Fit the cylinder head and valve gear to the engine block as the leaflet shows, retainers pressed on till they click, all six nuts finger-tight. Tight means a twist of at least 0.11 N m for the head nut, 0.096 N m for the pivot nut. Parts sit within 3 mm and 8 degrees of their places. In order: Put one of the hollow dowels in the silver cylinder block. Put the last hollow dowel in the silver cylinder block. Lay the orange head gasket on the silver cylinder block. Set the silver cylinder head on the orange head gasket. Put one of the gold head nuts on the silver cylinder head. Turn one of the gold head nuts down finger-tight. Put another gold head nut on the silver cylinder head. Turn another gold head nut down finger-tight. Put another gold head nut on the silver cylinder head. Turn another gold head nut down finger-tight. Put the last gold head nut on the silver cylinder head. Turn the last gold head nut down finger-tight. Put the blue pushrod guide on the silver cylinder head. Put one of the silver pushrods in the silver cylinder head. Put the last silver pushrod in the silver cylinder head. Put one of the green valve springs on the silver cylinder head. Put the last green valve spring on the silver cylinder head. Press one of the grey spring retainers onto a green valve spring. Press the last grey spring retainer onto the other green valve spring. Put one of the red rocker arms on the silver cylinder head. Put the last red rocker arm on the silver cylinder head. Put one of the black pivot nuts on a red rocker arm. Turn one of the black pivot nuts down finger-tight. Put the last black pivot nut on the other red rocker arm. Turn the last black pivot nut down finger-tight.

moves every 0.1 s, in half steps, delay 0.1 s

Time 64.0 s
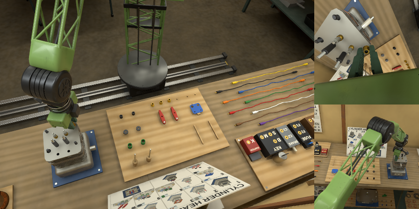C558 R437670328500600500493500600017e460541420

R500500500500420500500
R502500499500420500500
R500500500500418500500
R500500500500418500500
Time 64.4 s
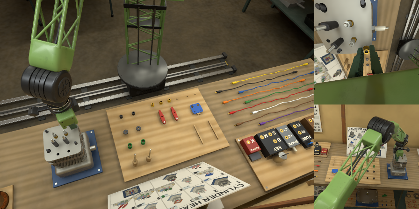C558 R437670328500600500443500582017e460541420

R500500500500418500500
R500500500500418500500
R500500500500418500500
R500500500500418500500
